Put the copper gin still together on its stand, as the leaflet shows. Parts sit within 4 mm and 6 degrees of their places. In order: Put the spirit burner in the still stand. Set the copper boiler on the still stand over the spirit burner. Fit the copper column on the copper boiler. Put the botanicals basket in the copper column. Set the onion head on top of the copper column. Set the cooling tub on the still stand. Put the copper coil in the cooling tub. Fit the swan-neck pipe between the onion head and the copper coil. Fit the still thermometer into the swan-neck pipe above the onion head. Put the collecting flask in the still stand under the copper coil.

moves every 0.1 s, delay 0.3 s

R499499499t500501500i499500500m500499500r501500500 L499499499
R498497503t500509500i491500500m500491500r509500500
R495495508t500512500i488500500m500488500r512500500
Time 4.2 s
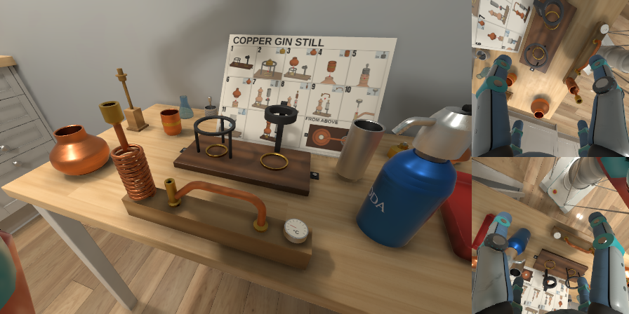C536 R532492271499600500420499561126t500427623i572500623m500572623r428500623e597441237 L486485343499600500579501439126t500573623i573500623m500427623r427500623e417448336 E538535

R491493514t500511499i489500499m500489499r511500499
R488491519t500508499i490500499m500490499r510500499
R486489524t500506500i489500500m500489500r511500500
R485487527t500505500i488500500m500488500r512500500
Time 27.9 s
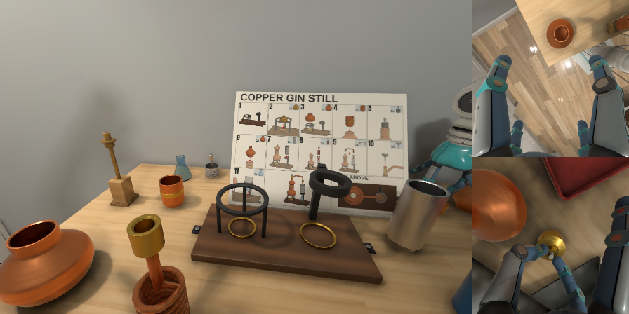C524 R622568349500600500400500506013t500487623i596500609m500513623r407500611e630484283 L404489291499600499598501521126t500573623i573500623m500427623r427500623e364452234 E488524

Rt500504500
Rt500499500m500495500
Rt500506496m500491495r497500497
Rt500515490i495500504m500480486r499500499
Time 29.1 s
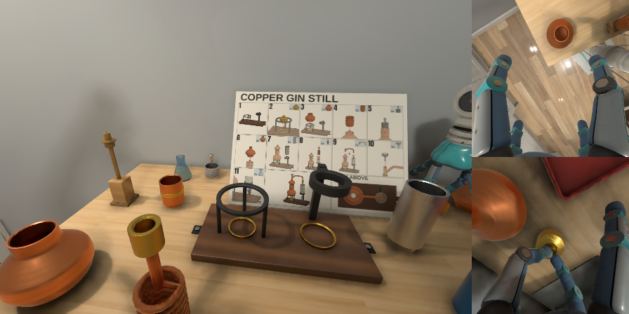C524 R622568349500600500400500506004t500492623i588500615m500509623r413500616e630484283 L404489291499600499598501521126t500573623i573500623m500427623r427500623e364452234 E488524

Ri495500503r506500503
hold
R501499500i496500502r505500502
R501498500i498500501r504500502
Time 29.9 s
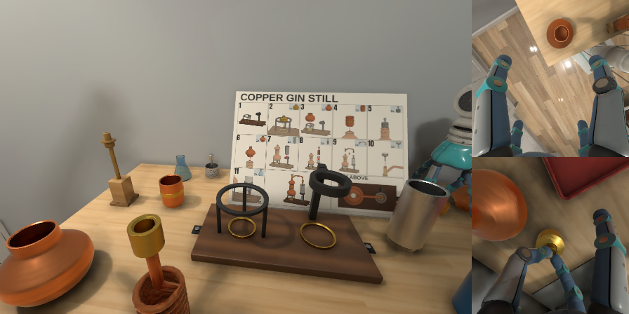C525 R622568349500600499400500506004t500492623i578500621m500509623r424500621e630484283 L404489291499600499598501521126t500573623i573500623m500427623r427500623e364452234 E488524

R500495500
R500493499
R500491499
R500485500
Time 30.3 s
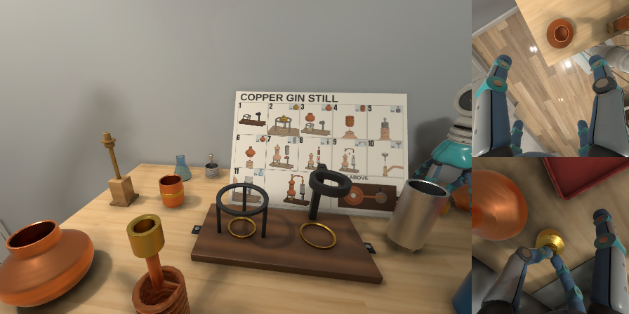C525 R622567349500600499400500506004t500492623i578500621m500510624r425500622e630484283 L404489291499600499598501521126t500573623i573500623m500427623r427500623e364452234 E488524

R498475500
R498464499
R498455498
R497450498e505474493 Le500499500
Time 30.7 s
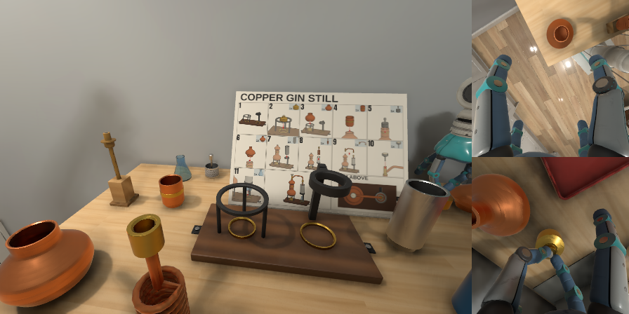C525 R622562349500600500400500506004t500492623i578500621m500510624r425500622e631482283 L404489291499600499598501521126t500573623i573500623m500427623r427500623e364452234 E488524

R494449498
R492448498
R490449497500500501500
R487449497
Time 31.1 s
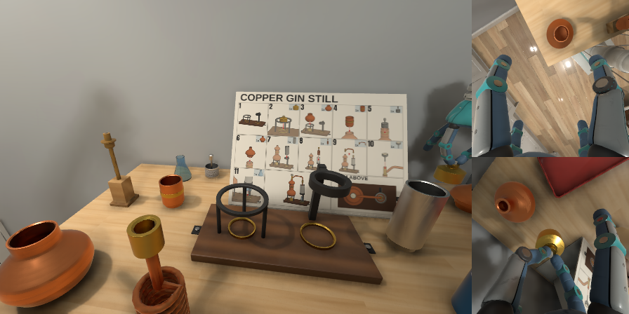C525 R621543349501600500400501506004t500492623i578500621m500510624r425500622e634473280 L404489291499600499598501521126t500573623i573500623m500427623r427500623e364453234 E488524

R483451496
R479453496
R474456495500497500500
R467462494500493500500
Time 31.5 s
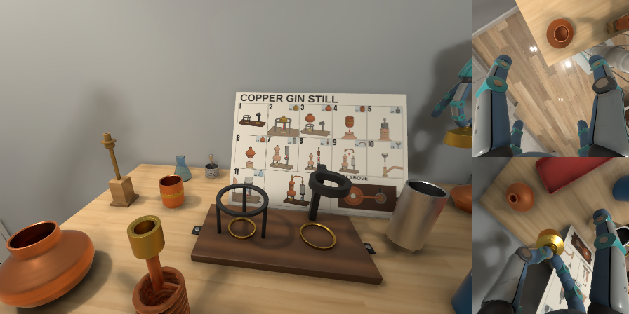C524 R615521348500600500400500506004t500492623i578500621m500510624r425500622e634464278 L404489291499600499598501521126t500573623i573500623m500427623r427500623e364452234 E488524

R461470492500491500500e491489509
R462478493500492500500
R478489495500495500500
R494496498
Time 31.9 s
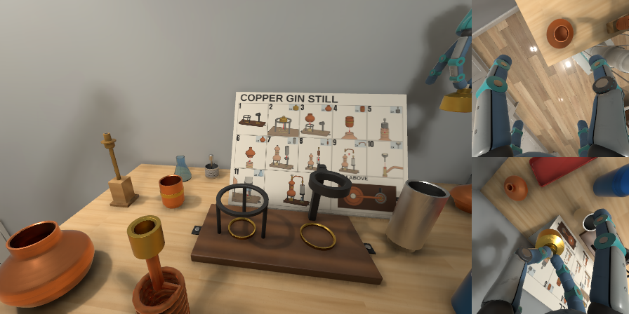C524 R603504346500600500400500499004t500492623i578500621m500510624r425500622e632459279 L404489291499600499598501521126t500573623i573500623m500427623r427500623e364452234 E488524

hold
hold
R478498496499496500500
R456499492499492501500
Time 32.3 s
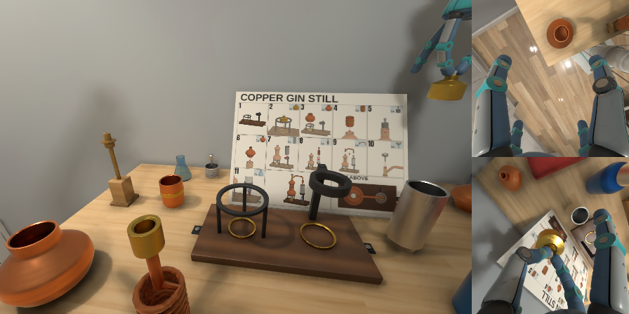C525 R595500344500600500400500493004t500492623i578500621m500510624r425500622e630457281 L404489291499600499598501521126t500573623i573500623m500427623r427500623e364452234 E488524

R449504491500490500500
R451510491500490500500
R453515491500490500500
R454518491500490501500
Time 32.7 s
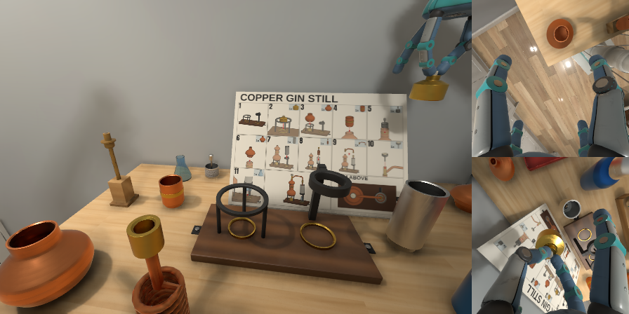C525 R582500342500600499401500485004t500492623i578500621m500510624r425500622e628457284 L404489291499600499598501521126t500573623i573500623m500427623r427500623e364452234 E488524

R454520491500490501500e479508519
R455520491500490500500
R454520491500490500500
R454520492500490500500
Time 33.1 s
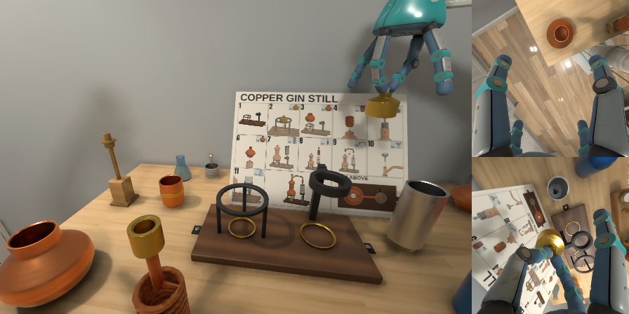C525 R561507339499600499405499470004t500492623i578500621m500510624r425500622e620461293 L404489291499600499598501521126t500573623i573500623m500427623r427500623e364452234 E488524

R455520492501490500500
R455520492501490500500
R455520491500490501500
R454520491500490501500
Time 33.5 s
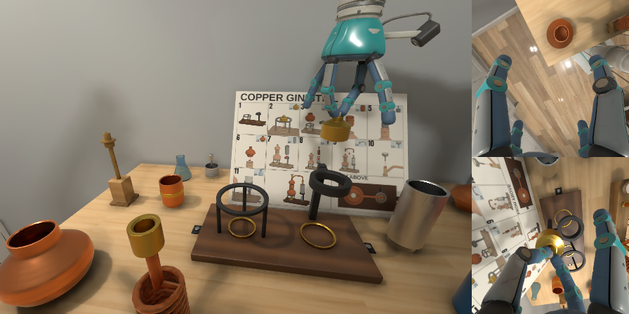C525 R541517335500600499410500455004t500492623i578500621m500510624r425500622e608466302 L404489291499600499598501521126t500573623i573500623m500427623r427500623e364452234 E488524

R455521492500490500500e463511511
R456522492500490500500
R458524492501491500500
R463530493501493500500
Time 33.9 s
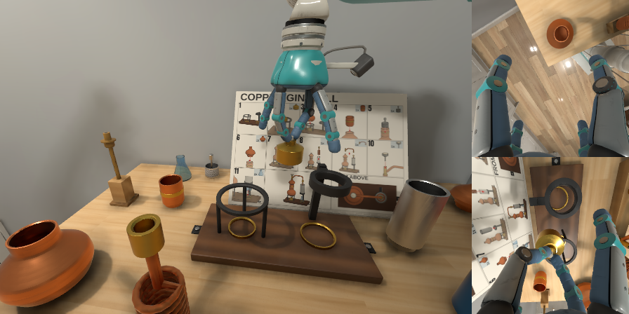C525 R521527331500600499418499442004t500492623i578500621m500510624r425500622e593473309 L404489291499600499598501521126t500573623i573500623m500427623r427500623e364452234 E488524

R476536495500496501500
R489540497
R497538498
R500532499
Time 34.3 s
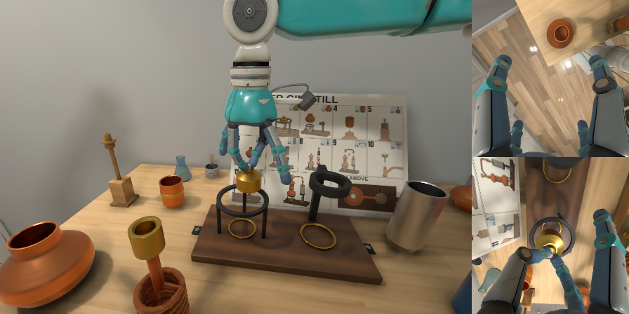C525 R504540329500600500426500433004t500492623i578500621m500510624r425500622e576479312 L404490291499600499598501521126t500573623i573500623m500427623r427500623e364452234 E488524

R501523499
R500515499
R500507499
hold
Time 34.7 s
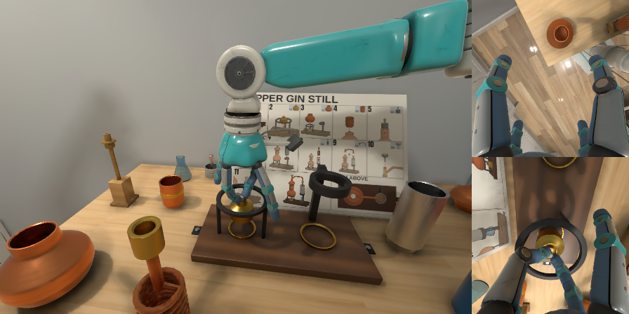C525 R502556328500600499426499433004t500492623i578500621m500510624r425500622e572489310 L404490291499600499598501521126t500573623i573500623m500427623r427500623e364452234 E488524

hold
hold
R501499500
R501501499
R501503498
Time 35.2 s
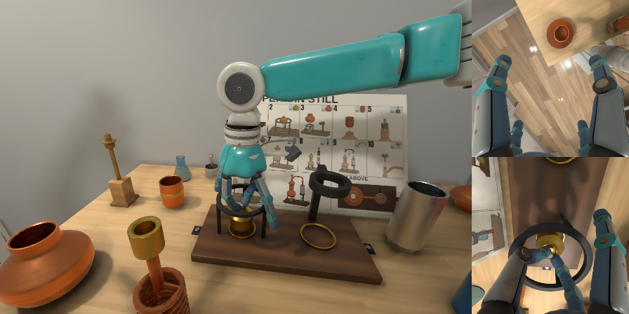C525 R502559328499600499426499433004t500492623i578500621m500510624r425500622e572492310 L404489291499600499598501521126t500573623i573500623m500427623r427500623e364452234 E488524

R501503498
R501503499
R500503499
R500502499
